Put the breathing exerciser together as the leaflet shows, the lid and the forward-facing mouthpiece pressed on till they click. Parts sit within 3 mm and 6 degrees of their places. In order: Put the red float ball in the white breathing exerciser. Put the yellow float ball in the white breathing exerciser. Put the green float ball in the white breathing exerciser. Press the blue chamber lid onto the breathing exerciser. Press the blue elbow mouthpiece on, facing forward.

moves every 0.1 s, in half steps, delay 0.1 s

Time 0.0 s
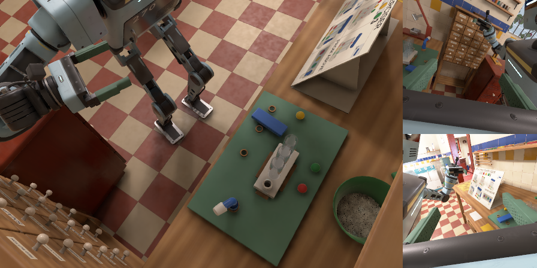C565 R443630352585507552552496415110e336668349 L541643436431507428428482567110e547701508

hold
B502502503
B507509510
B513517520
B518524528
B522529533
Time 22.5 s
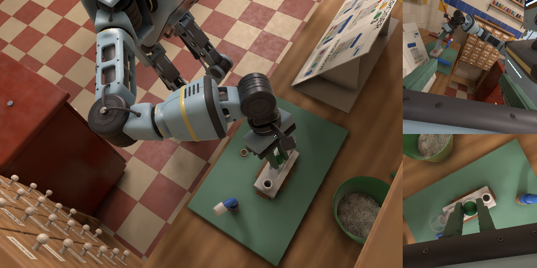C565 R529685310529590467425500434023e438649325 L571643462445507417417482553110e564702534

hold
hold
hold
R500498500500500500506
R497492505
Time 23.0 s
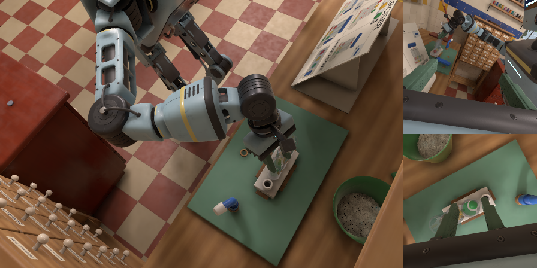C565 R529685309529590467425500434040e438649325 L571643462445507417417482553110e564702534

R494486515500498500512
R492488537500496500500
R493496558502496501500
R495512575501494502500
R498526586499492502500e506504502
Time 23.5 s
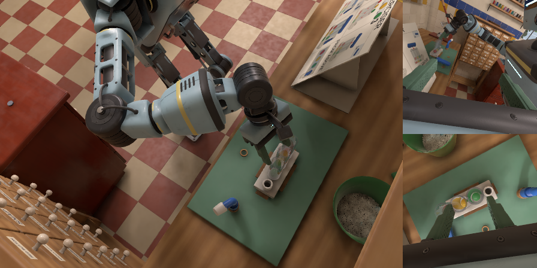C565 R527682317530590468426500432058e437648325 L571643462445507417417482553110e564702534

R500536587500492500500e512508501
R500540587502494501500e522512504
R501546585501494502500e524518502
R504542580500492500500
R501550568502494501500
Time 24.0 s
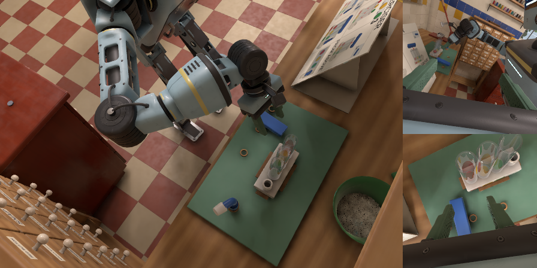C565 R527691341531590470431500428058e441651326 L571643462445507417417482553110e564701534

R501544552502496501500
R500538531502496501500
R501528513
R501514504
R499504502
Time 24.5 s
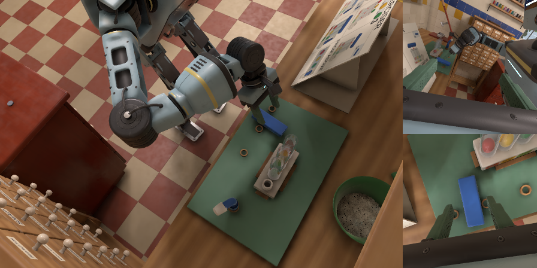C565 R527703353532591472434500425058e446657327 L571643462445507417417482553110e564702534

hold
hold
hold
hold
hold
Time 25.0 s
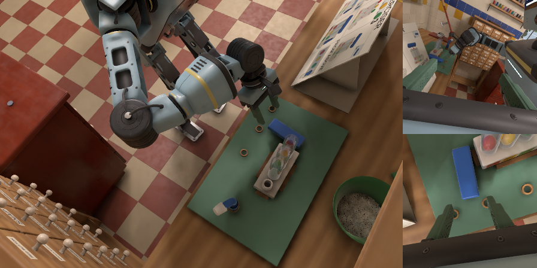C565 R527703353532591472434500425058e446657327 L571643462445507417417482553110e564702534

R505494495
R513488489
R524490479
R530498473498498499500
R523506477
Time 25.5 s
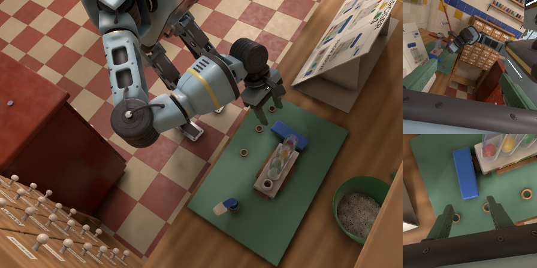C565 R530702351532591472434500425058e447656327 L571643462445507417417482553110e564702534

R512514487
R505512495
hold
hold
R505510495
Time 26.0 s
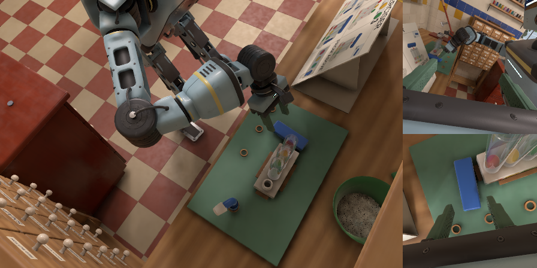C565 R534704347532590472435500424058e448658328 L571643462445507417417482553110e564702534

R511522490499502502497
R516536486
R521544485500500500495e509514504
R516540486e505512503
R511528488e503510503
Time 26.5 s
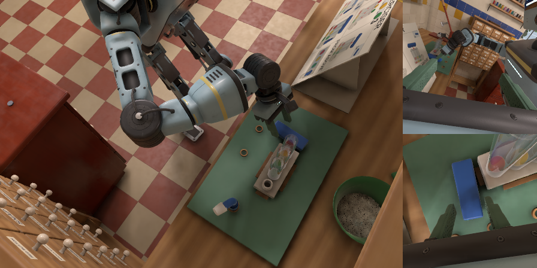C565 R537711344531591472434499425051e450660328 L571643462445507417417482553110e564701534

R505516495
hold
hold
R500500500500500500460
R500500500500500500460
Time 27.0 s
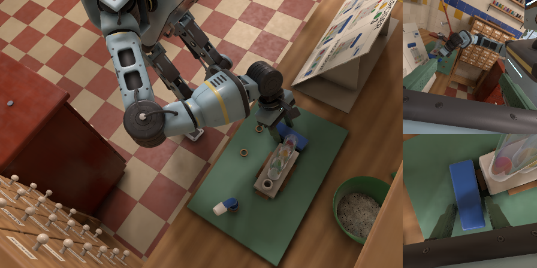C565 R538715343531591472434499425051e451662329 L571643462445507417417482553110e564701534

R500500500500500500460
R500500500500500500490
R500500500500500500490
R500500500500500500490
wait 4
R500488500
R499474502501500498500
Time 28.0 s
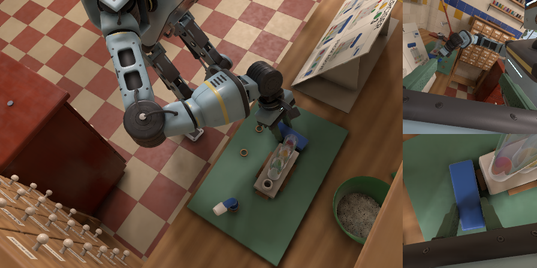C565 R538715343531591472434499425037e451662329 L571643462445507417417482553110e564701534

R499446502
R500422500
R499404498
R499398498e503448497
R500398494
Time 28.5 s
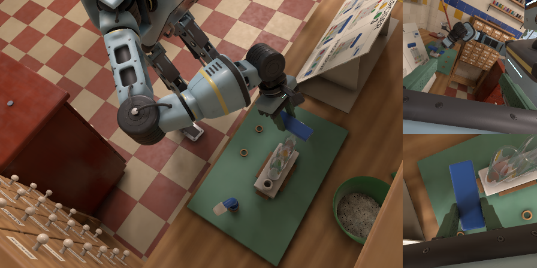C565 R538695343532590472434500425037e451655328 L571643462445507417417482553110e564701534

R501406488499502502500
R502438484500516500500
R500474484500530500500
R499490481500536500500
R499492481500538500500
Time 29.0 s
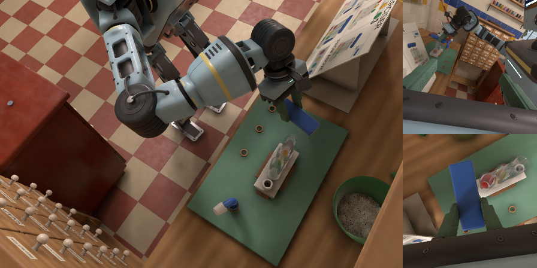C565 R538678339528591468424500435037e454645329 L571643462445507417417482553110e564702534

R499496481500538500500
R499496479500538500500
R500498477500538500500
R498498475500536500500e518486509
R498498477498536499500e513476507
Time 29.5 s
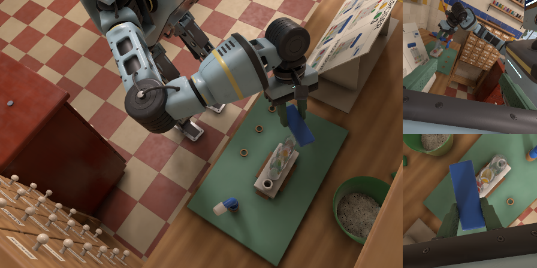C565 R538677333514591461406500467037e459644331 L571643462445507417417482553110e564702534

R498500477498536499500e513462507
R497502479499536502500e515468512
R499494481500536500500e515470512
R496502482500536500500e515472512
R496504482500538500500e519478513
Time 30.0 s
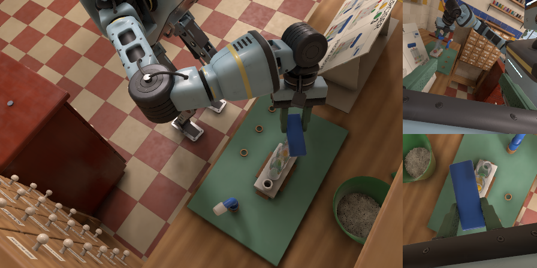C565 R537677327499591458400500501037e463636333 L571643462445507417417482553110e564701534

R496504482500538500500e519482513
R496506484500536500500e517484513
R495510486498536499500e515486512
R495512488498536499500e515488512
R494514490500534500500
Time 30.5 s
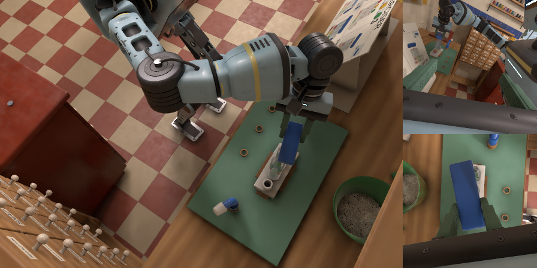C565 R536679323485590460407500536037e468631337 L571643462445507417417482553110e564702534

R494514492500530500500e513502507
R495512495500522500500e511496507
R497504497500514500500e507492506
R498502499
hold
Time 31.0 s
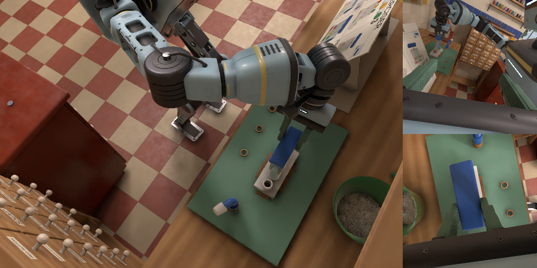C565 R535682321476591465417500555037e471630339 L571643462445507417417482553110e564701534

hold
hold
R500502500501500498500
R502508501
R502512499499500498500
R501514498
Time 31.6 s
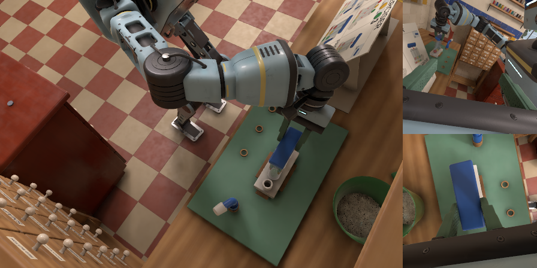C565 R535683321477591465417501555037e471630339 L571643462445507417417482553110e564701534

R500514500
R500514500
R500514500
R500514500
R500518500
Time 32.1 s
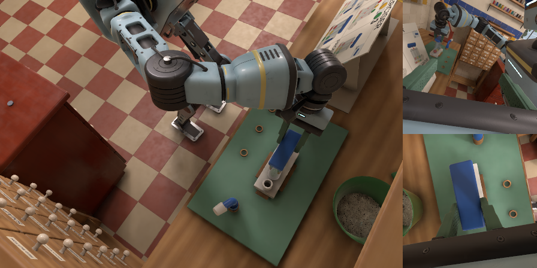C565 R535686321478591464417501555037e471632338 L571643462445507417417482553110e564701534

R502520501
R502524501
hold
R500526500
hold
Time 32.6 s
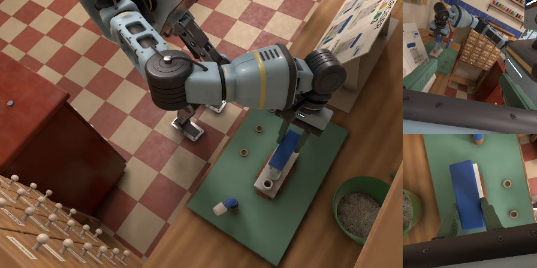C565 R535686321477590464417502556037e471632339 L571643462445507417417482553110e564701534

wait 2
R502514501
R502506501502500501517
R502502501
hold
R500496500501500498500
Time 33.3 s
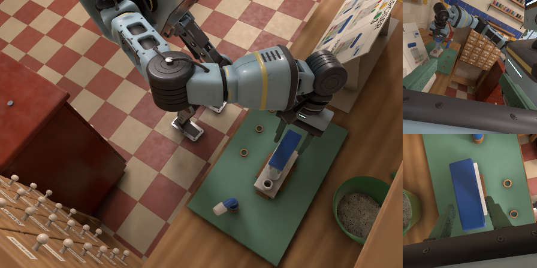C565 R535687321477590464417501556054e471633339 L571643462445507417417481553110e564701534

R500498500
R503490505
R502478507500500500492
R491468496500496500500
R478464482500488500500
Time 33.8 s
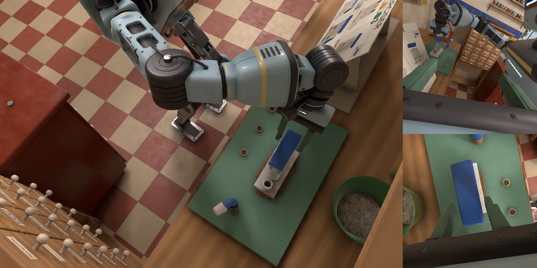C565 R535683322478591464417501555046e471631339 L571643462445507417417482553110e564701534

R476474475502470501500
R477490476501454502500
R477496476501446502500
R478496474501446502500
R475496471501446502500
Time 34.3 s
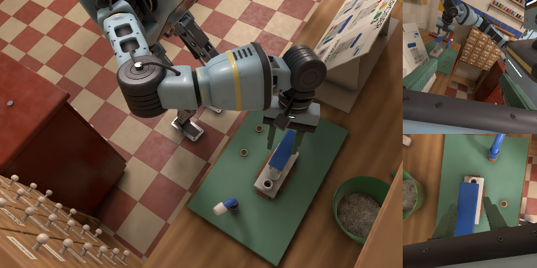C565 R529679316491591459402500521046e459629333 L571643462445507417417482553110e564701534

R471496470501446502500
R467494467501446502500
R467494467501446502500e427506485
R465496466501446502500e426506489
R463496466501446502500
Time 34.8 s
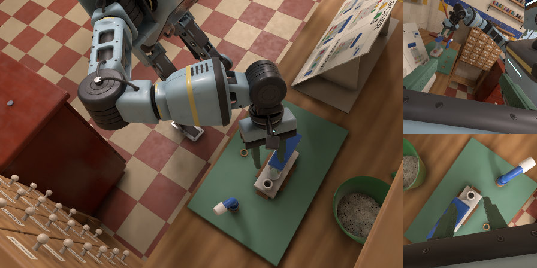C565 R520677307511591461405498470046e440630328 L571643462445507417417482553110e564701534

R463494466501446502500
R463494466501444502500
R463496468503444503500
R463496468503446503500
R463496468501444502500
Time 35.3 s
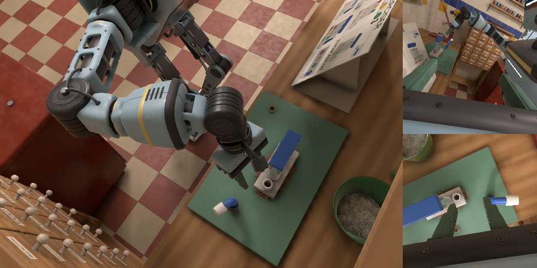C565 R510676298527592472433497426046e422635327 L571643462445507417417482553110e564702534

R463496468501444502500
R464496472501446502500e472508503
R465500474501444502500e481500503
R469502475501444502500e489506501
R471504478501444502500e498508499
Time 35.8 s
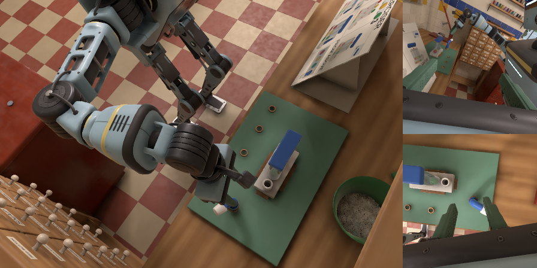C565 R500675290535593490479497402046e413637327 L571643462445507417417482553110e564701534

R473506483501444502500e504502499
R475510483501444502500
R473518483501446502500
R472526482501446502500
R479534486502448501500
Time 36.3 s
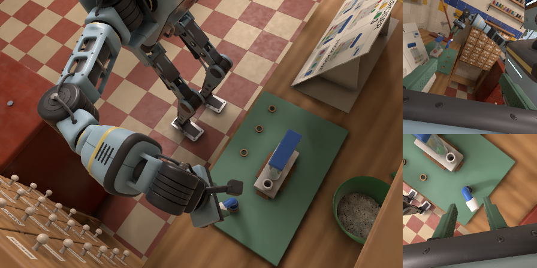C565 R492678284534594510531499405046e415639327 L571643462445507417417482553110e564701534

R486536492500454500500
R494528498499468502500
R498518501499480502500
R499510502
R500502500500498500500
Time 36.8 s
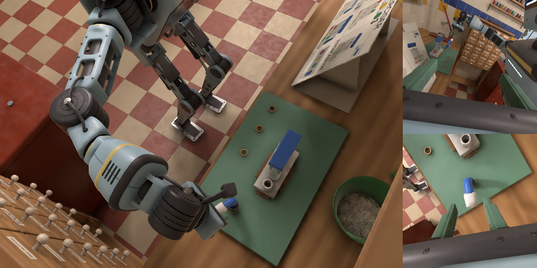C565 R490685283528594520560500420046e420641326 L571643462445507417417482553110e564701534

hold
hold
R504510501
R507520504500500500495
R509532506
R511538507499500502496
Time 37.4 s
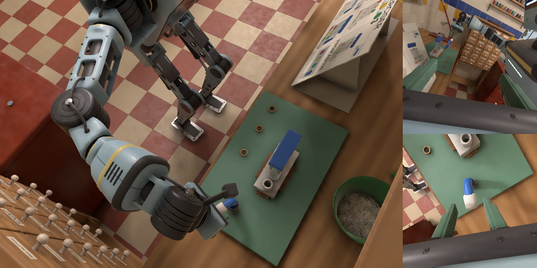C565 R490688284528594520560500420041e420642326 L571643462445507417417482553110e564701534

R511534507
R509524506
R504512501
R500504500
hold
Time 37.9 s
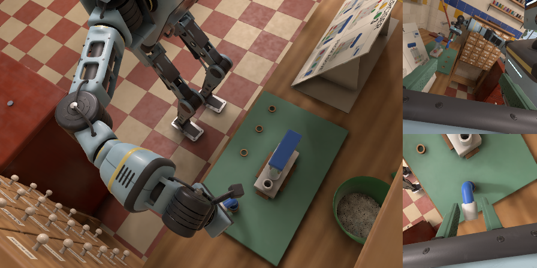C565 R493695285527594520560500420037e421645325 L571643462445507417417482553110e564701534

R500500500501500498463
hold
R500500500500500500500
hold
hold
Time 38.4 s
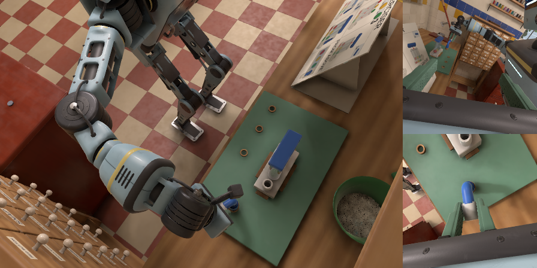C565 R493695285528594520560500420024e421645325 L571643462445507417417482553110e564701534

hold
R500488500
R501478502500502500500
R506474508500510500500
R513476514500520500500
R520482518500530500500
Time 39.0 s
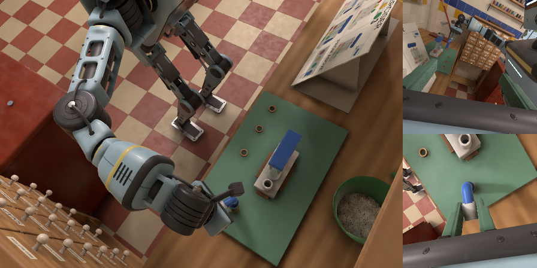C565 R493691286528594519557500418024e420644326 L571643462445507417417482553110e564701534

R523490523500534500500e485488502 Le499500502
R523492523500536500500
R525492523500536500500
R525494523500536500500
R523494523500536500500
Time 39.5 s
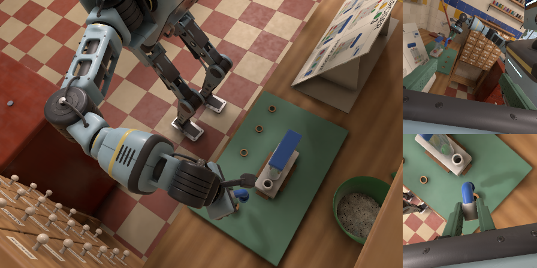C565 R499688292533594510529500404024e417642326 L571643462445507417417482553110e564701534

R523492523500536500500
R523492523500536500500
R525494523499538498500
R523494523498538499500
R523492523500536500500
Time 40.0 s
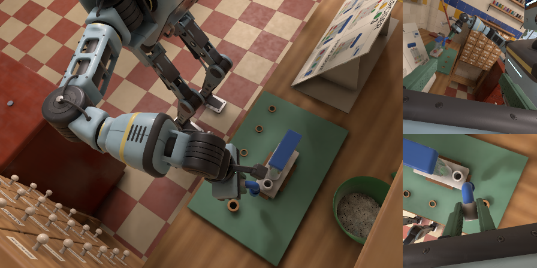C565 R506686298534594498494500400024e416640326 L571643462445507417417482553110e564701534

R525492523500536500500
R523492523500536500500
R521492522500536500500e518482501
R521494522500534500500
R519494522500530500500
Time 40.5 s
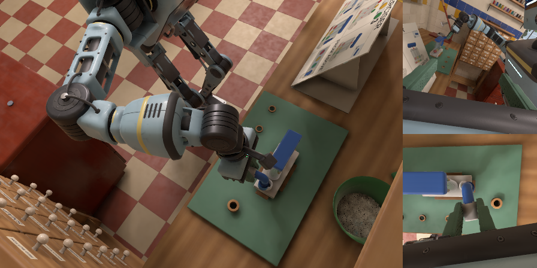C565 R512684304531594486461500408024e420637326 L571643462445507417417482553110e564701534

R513496514500522500500
R506498508500514500500
hold
R501500502
hold
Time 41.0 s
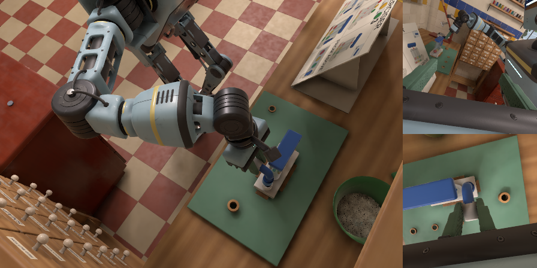C565 R515683308528594481445500417024e424636326 L571643462445507417417482553110e564701534

hold
R502504499499500498500
R504508499
R502512499
R501512498
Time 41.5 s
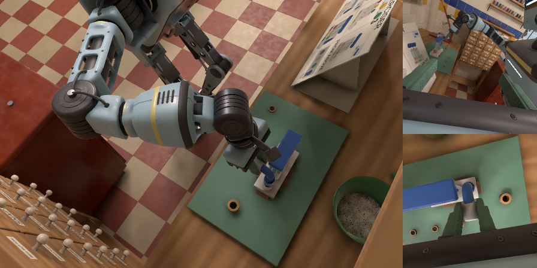C565 R516684308529594481445500417024e424636326 L571643462445507417417482553110e564701534

R501512498
R500510500
hold
R500504500
hold
hold
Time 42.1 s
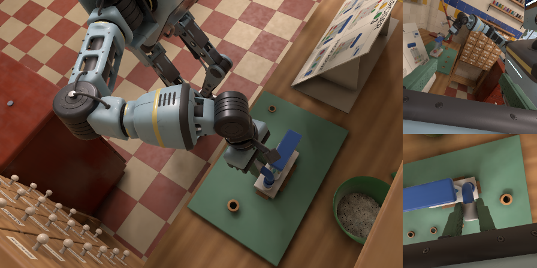C565 R516686307529594480445500417024e424637326 L571643462445507417417482553110e564701534

R500504500
R500508500502500501500
R499514502
R501516502
R502514501
R502514501
R502518499
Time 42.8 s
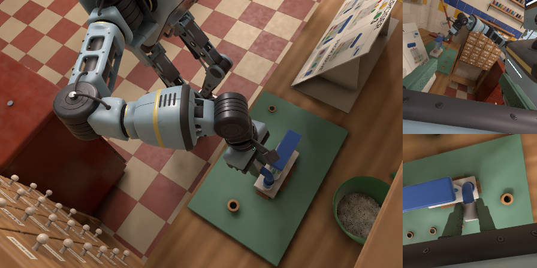C565 R516688308529594480444500417024e424638326 L571643462445507417417482553110e564701534

R502518499
R502520499
hold
R503520497
R502516499
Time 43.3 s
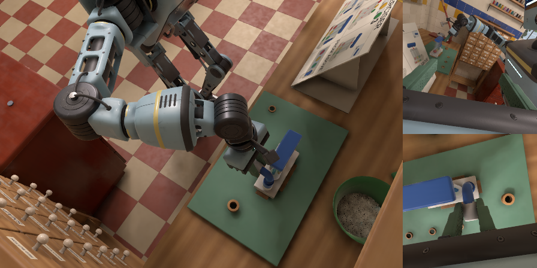C565 R516689308530593480445500417024e424638326 L571643462445507417417482553110e564701534

R502518499
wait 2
R503512497
R503506497504500501516
R502504499
hold
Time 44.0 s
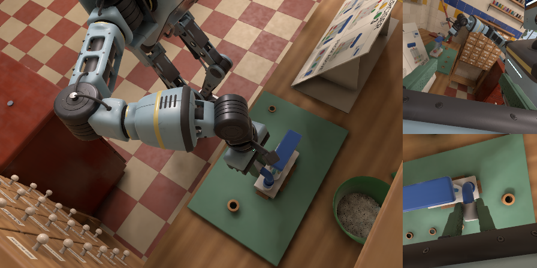C565 R516689308530594481445501417029e424638326 L571643462445507417417482553110e564701534

hold
hold
R498490501
R493476504
R482458512
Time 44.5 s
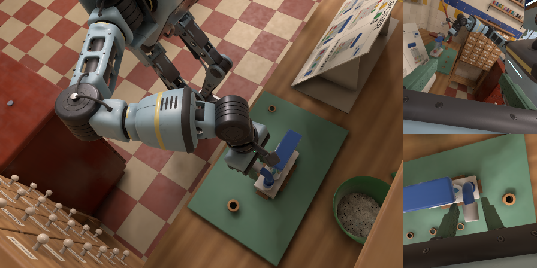C565 R516689308529594482445501417040e424638326 L571643462445507417417482553110e564701534

R475442518498500501515
R465432530
R458430541500500500521
R456434542
R459444539502500501504e469482508
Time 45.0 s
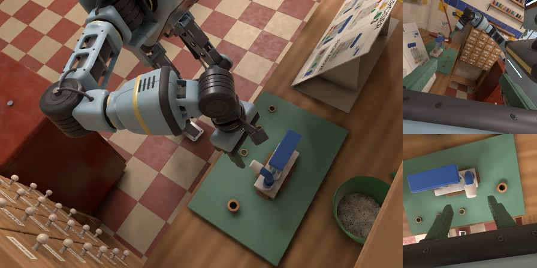C565 R509673314530594481445500417066e417635327 L571643462445507417417482553110e564701534

R470460527
R481476516
R492490508
hold
hold
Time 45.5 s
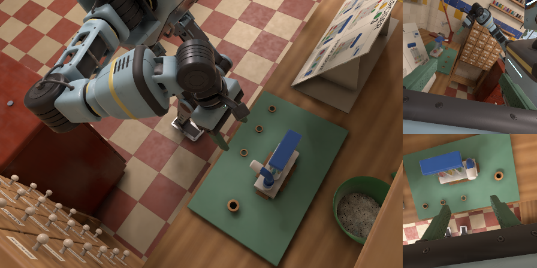C565 R502664321530594481445501417070e412632328 L571643462445507417417482553110e564701534

hold
hold
hold
hold
hold
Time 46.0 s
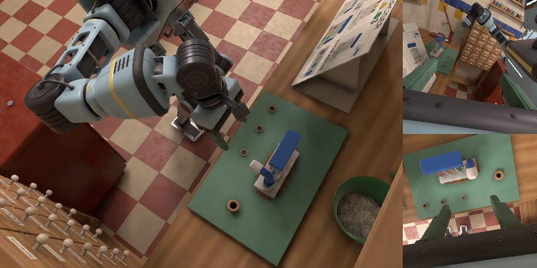C565 R502664321529594482445501417070e412632328 L571643462445507417417482553110e564701534

hold
hold
hold
hold
hold
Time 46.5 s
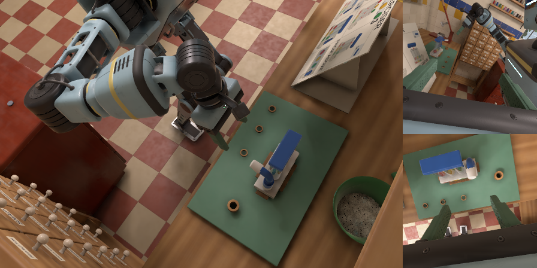C565 R502664321529594482445501417070e412632328 L571643462445507417417482553110e564701534

done
